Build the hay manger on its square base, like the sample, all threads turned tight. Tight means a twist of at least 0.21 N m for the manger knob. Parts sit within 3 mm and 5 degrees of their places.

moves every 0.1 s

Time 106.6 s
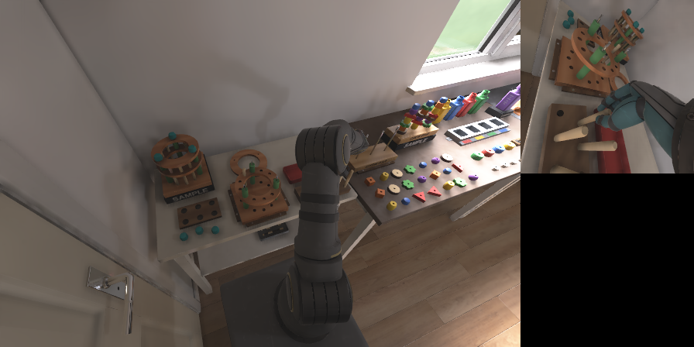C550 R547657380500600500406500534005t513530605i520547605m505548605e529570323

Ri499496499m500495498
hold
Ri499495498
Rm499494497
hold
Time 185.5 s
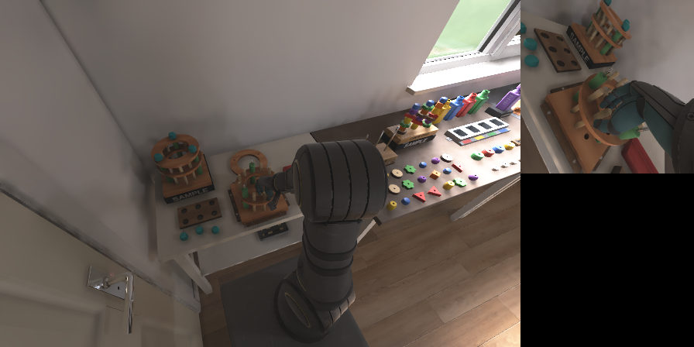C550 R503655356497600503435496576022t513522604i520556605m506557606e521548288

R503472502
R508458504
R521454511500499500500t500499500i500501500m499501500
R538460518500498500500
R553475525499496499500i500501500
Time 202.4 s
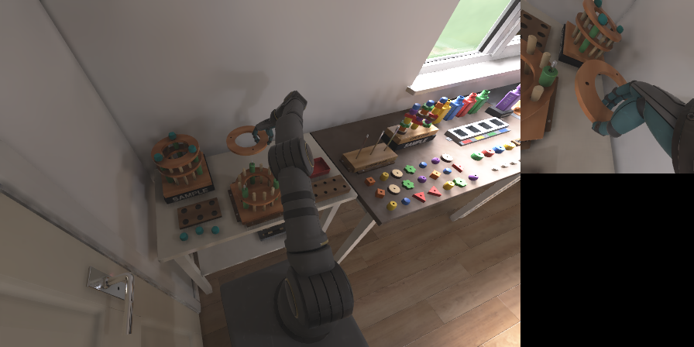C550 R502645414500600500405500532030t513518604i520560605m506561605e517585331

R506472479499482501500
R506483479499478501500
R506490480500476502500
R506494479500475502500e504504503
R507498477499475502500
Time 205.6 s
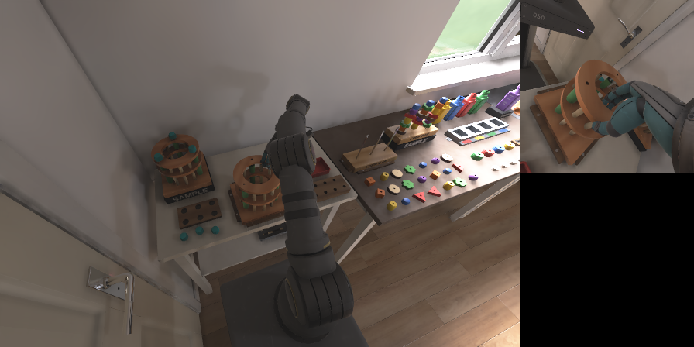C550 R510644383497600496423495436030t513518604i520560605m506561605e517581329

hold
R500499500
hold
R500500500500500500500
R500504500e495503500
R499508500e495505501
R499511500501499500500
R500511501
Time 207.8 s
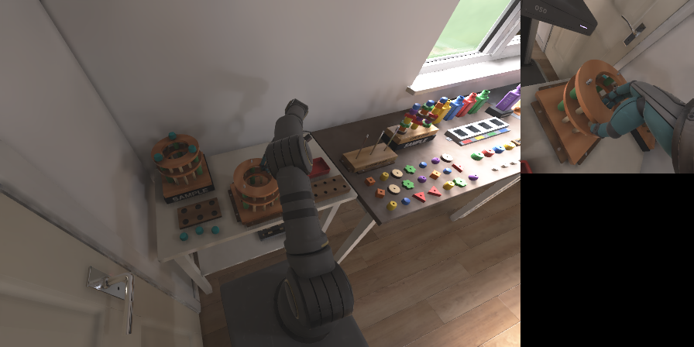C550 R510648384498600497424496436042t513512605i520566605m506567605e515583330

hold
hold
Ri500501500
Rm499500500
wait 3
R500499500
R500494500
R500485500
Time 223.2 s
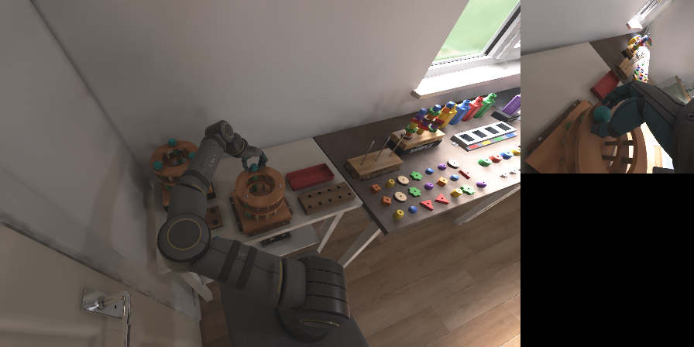C550 R493643379498600499588502548038t512513605i520564605m505565606e465596289

R502500500501427499500t500501500
R502500500501429499500e537421481
R503501500501432500500
R502502499501435500500
R502501500501437500500e603423532
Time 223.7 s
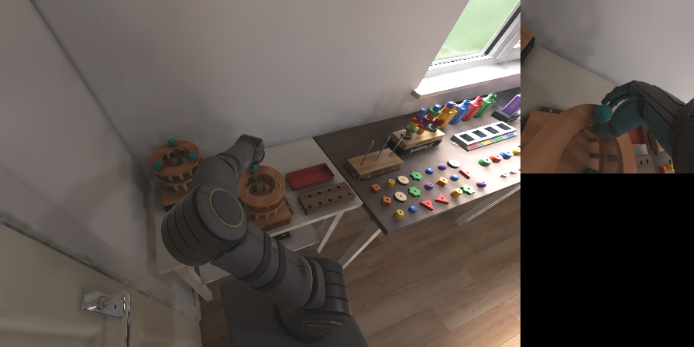C550 R494645379499600497509503600037t512514605i520564605m505565605e482565283

R500497501502438500500
R499494502502435501500m501501500e573474532
R498493503502431502500e542495533
R499494504502428502500e517510538
R500496503502427502500e505520545
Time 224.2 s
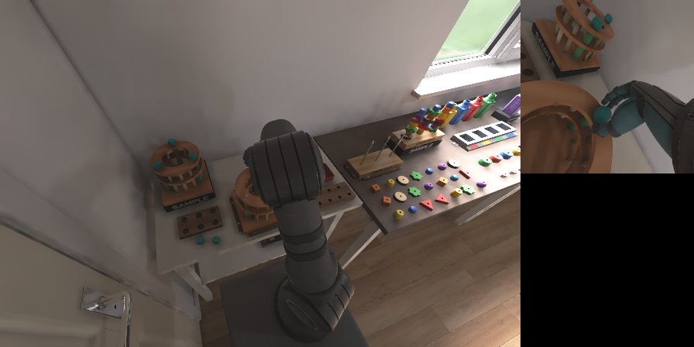C550 R493644379501600498433502574038t512514605i520564605m506565605e509553297

R501499502501426502500e500527549
R502500500500426502500
R502501499499426501500
R502501499499427501500
R502501500499427501500e498545542
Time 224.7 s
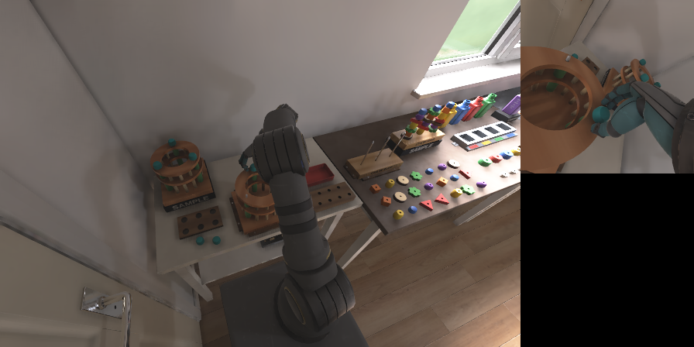C550 R493643379500600501405500469038t512514605i520564605m506565605e509566316

R502501500499428500500
R501500500499432500500
R500500499499440500500e499536522
R500499500499457500500
R500499500500476500500
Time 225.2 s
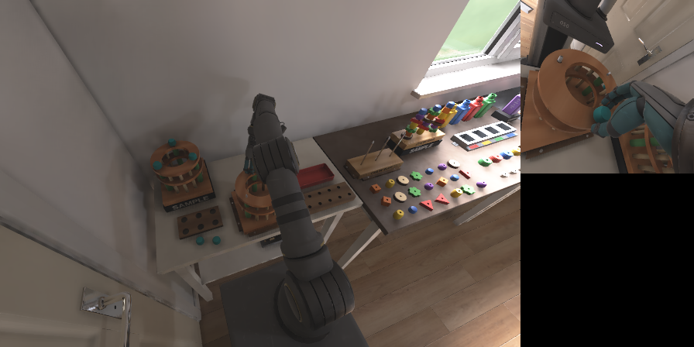C550 R493644379500600499456499410038t512514605i520564605m506565605e508582328

R501499500500490500500
hold
hold
hold
R500499501500502500500t500505499i500496500m500496500
R499499501500503500500t500507499i500495500m500495500
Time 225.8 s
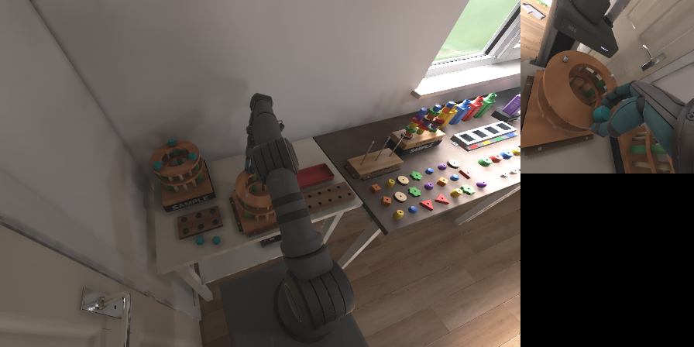C550 R494643379500600499464499407033t512517605i520562605m506563605e508583328

R499499501500504500500i500494500m500495500
R500499500500504500500t500504500i500494500m500495500
R500499500500504500500t500503500i500494500m500495500
R501500500500504500500t500503500i500499500m500495500
R501500500500507500500t500499500m500495500
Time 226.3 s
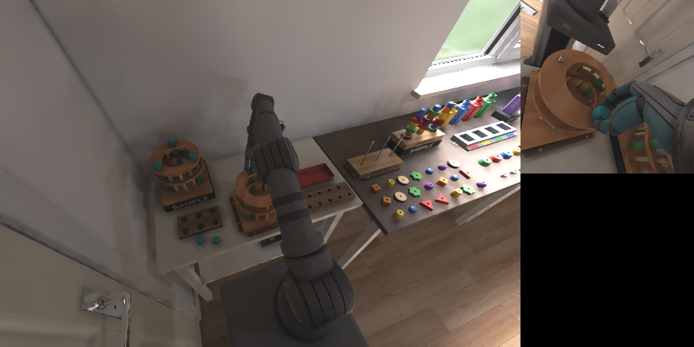C550 R493643379500600499459499409023t512521604i521557606m506556605e508582328

R501500500500511500500t501503499i499496499m500499499
R501500501500523500500t501507498i499493498m500498498
R501500501500536500500t501507499i499494499m500498499
R501499501500551500500t501507499
R501499500500561500500t502507499
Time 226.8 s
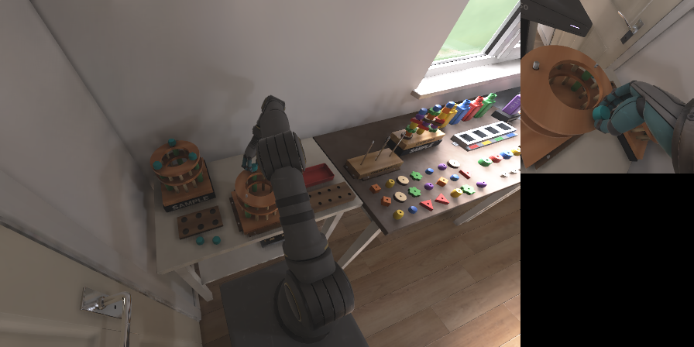C550 R493643379500600500424500436021t512523604i520556606m506556605e510576325

R500499500500567500500m500497499
R500499500500570500500
R500499500500571500500t502508498i499494498
R501499499500571500500t502508498m499499499e500464453
R501500499500571500500t503509498
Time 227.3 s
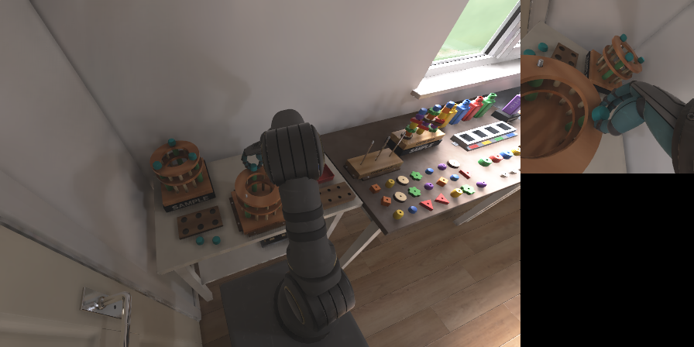C550 R493643379500600500404500528020t511522604i520555605m505554604e512559309

R500500499500570500500t503511498m500498500
R500500499500568500500t503512497i499494499m500498500
R500500499499565499500
R500501499500560499500t504511497
R499501500500556499500i499492498m500497499e453507472
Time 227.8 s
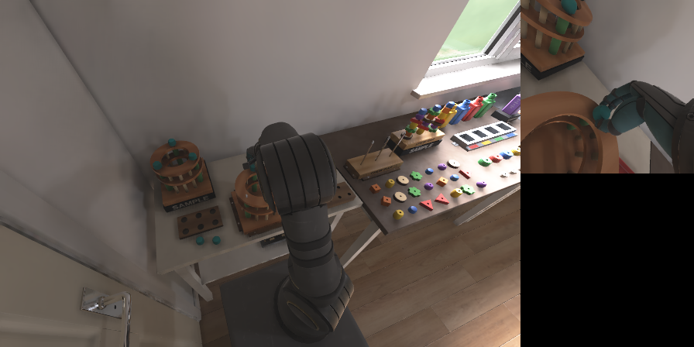C550 R494644379500600498458502591019t511524604i520556606m505555605e511551293

R499501500501554499500
R499499501501556499500
R498497502502559498500
R497496502502564498500
R497496502502567497500
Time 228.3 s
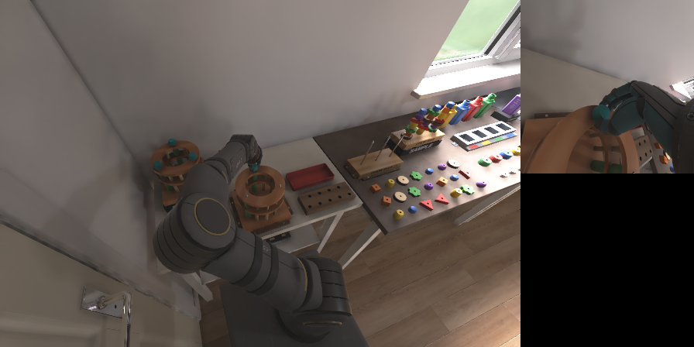C550 R494644379498600498546503589019t511523604i521556606m505555605e478569282

R497497502501570497500
R498498502500571497500e475571530
R499499501499571498500
R500499501499571498500t506511498
R500499501499566498500
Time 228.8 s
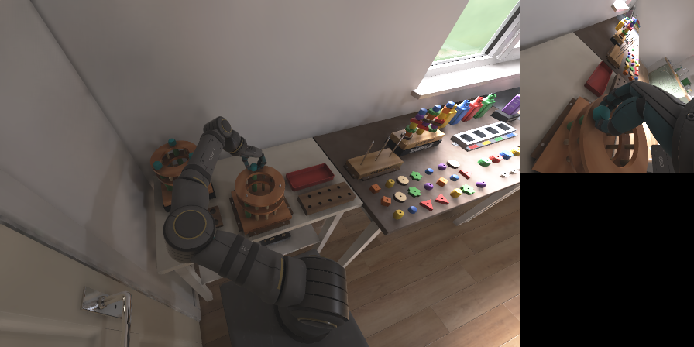C550 R493644379498600500599502510019t510523604i521555606m505555605e467596293

R500499501499558498500t505509498i498494498
R501499500498542498500t502504499i499497499m500499499
R501499500498525499500t500499500i501500500m500501500
Ri501501500m500501500
R501499500499501499500t500498500i500502500m500501500
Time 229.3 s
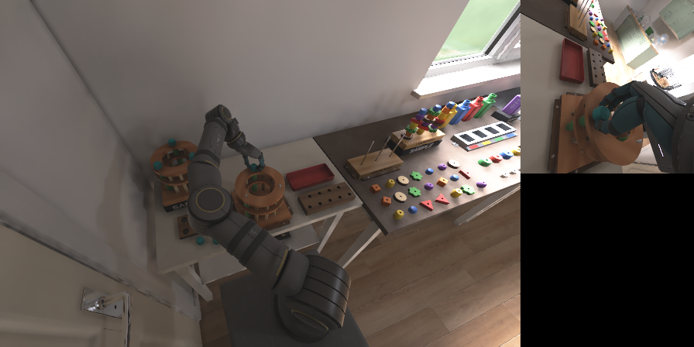C550 R493643379499600500593501464023t510522604i521557606m505557605e473599308

R501500500499486499500t500498500i500502500m500502500e492504488
R501500500499469500500t501495500i500505500m500504500
R500500500500452500500t502493500i499507500m500507500
R500499500500439500500
R501499499500431500500t502497500e485476441
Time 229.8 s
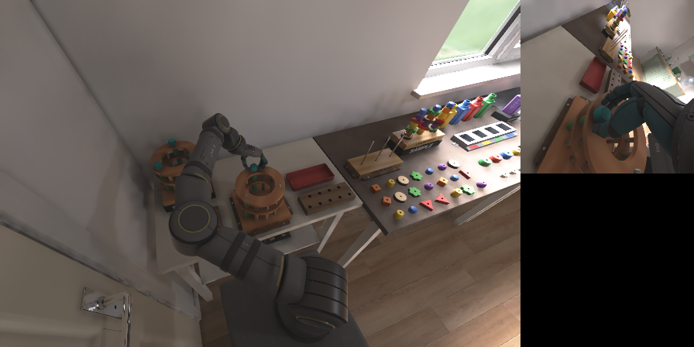C550 R493643379499600500599501517037t511515604i520564606m505564605e468597296

R501499499500428499500
R502500499501427499500
R502500499501427499500
R502501500501429500500
R502502500501431500500
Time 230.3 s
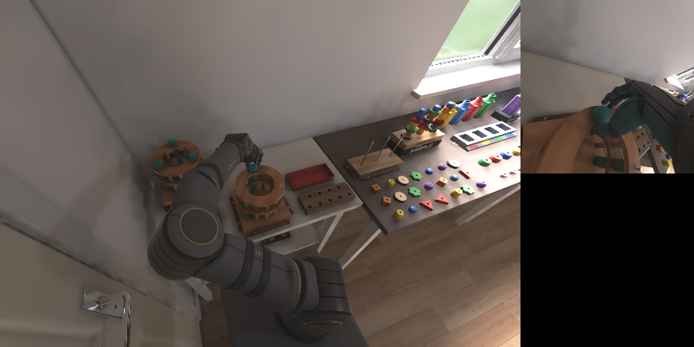C550 R493644379499600498537503593038t512514604i520565606m505564605e474574281

R502502500501436500500
R501498501502440500500e601442531
R499494501502444501500
R498493502502441501500
R499493503502435501500m501501501
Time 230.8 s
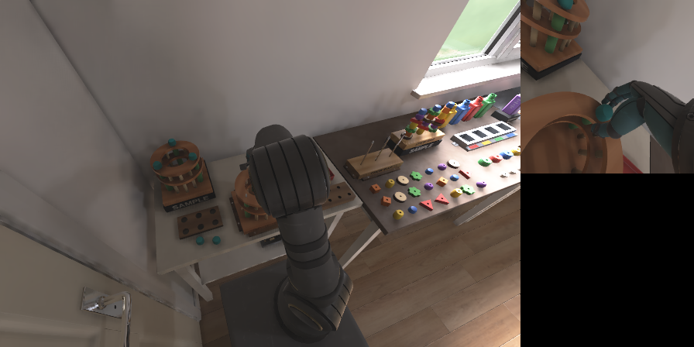C550 R493644378501600497456503590038t513514604i520565606m505564605e509552293

R499495503502429502500
R500497503502427502500e503520543
R500499502501426502500
R501500500500426502500
R501501499499426501500
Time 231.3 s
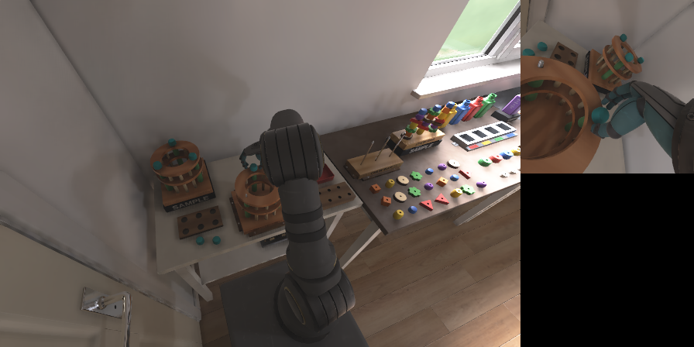C550 R493643379500600501400500509038t513514604i520565606m506565606e512559309

R501501499499427501500
R501501500499427500500
R501501500499428500500e493547537
R501500500499433500500
R501500500499441500500
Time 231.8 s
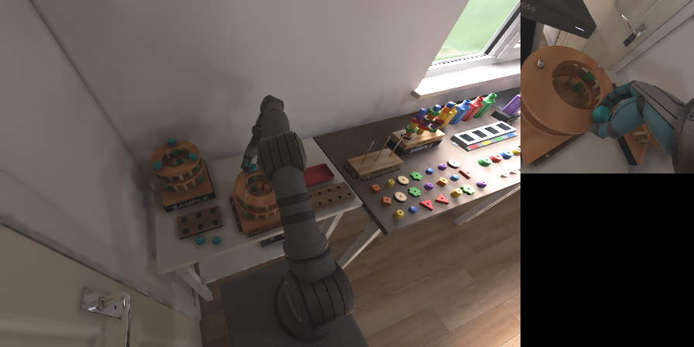C550 R493644379500600500440500420038t513514604i520565606m506565606e511576325

R500499499499459500500
R500499500500477500500
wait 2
R501500500
hold
Rt500504500i500494499m500495499
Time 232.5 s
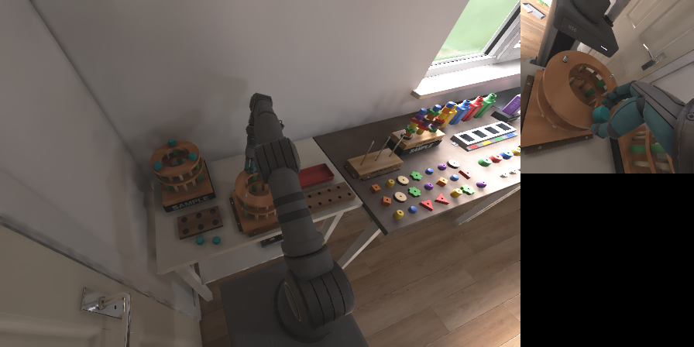C550 R493644379500600500464500407038t513514604i520565606m506565606e509583329

R500500500500502500500t500505500i500493499
R500500500500503500500t500505500m500495500
R500500500500504500500t500504500i500496500m500496500
R501500500500504500500t500504500i500496500m500496500
R501500500500504500500t500504500i500496500m500495500
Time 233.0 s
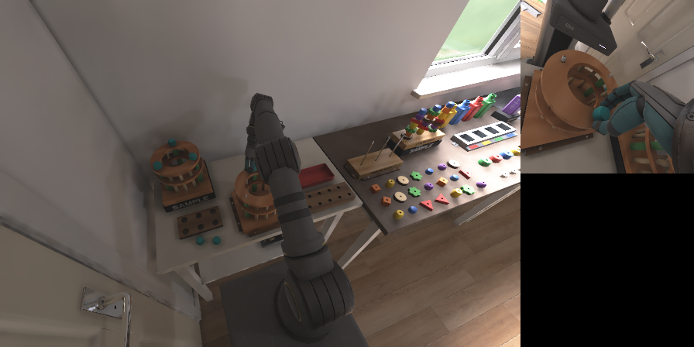C550 R493644379500600500461500408025t513520604i520557605m506558605e509582328

R501500500500505501500t500499500i500496500m500495500
R500500500500508500500t500501500i499500500m499500500
R500500501500515500500t501506499i500499500m499499499
R500500501500527500500t501512497i499497499m499497498
R500500500500540500500t501513497i499495498m500495498e504476486
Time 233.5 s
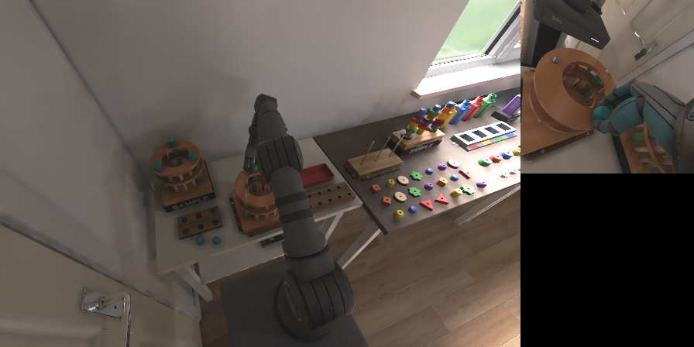C550 R493644379500600500446500416021t513522604i520556605m505556605e510580327

R500499500500554500500t501507499i499496499m500496499
R500499500500563500500
R500499500500569500500m500497499
R501499500500570500500t500508498e502459459
R500499500500571500500t500509498i500496499m500496499
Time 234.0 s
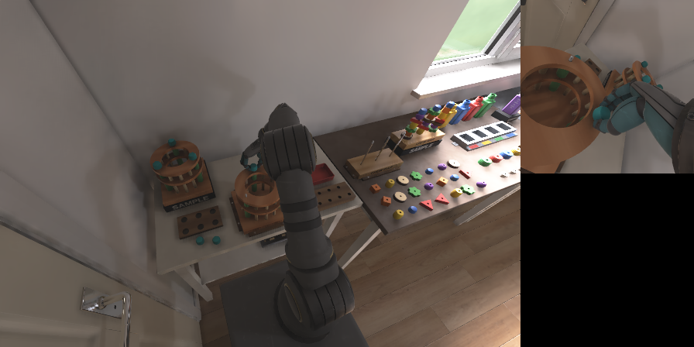C550 R493644379500600500401500485021t513521605i520555605m505555605e512564316

R501500500500571500500t500511497i500495499
R501500500500571500500
R501500500500569500500m500496498
R501500500500567500500t502511497m500495498
R501500500500564500500e488490467
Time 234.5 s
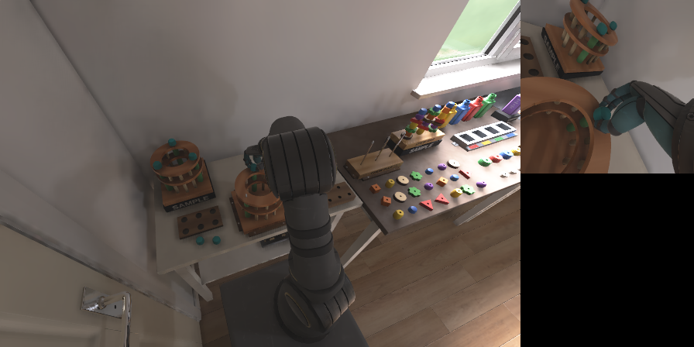C550 R493644379500600499433501574020t511522604i521555605m505556605e513553298

R501501500500559499500
R501501500500556499500
R501501501500555499500
R501499501501557498500t502508498i498494498e399556466
R500497501502561498500
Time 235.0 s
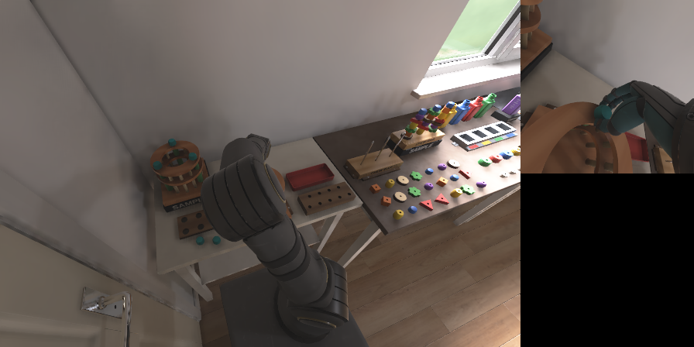C550 R494644379498600497509503600020t513523604i521556605m506557605e491558286

R499497502502565497500
R499497501501568498500
R500498501501570498500t500507498m500495498
R500498501500571498500t501509498
R501499500500571498500t501510498m500494498e499545551
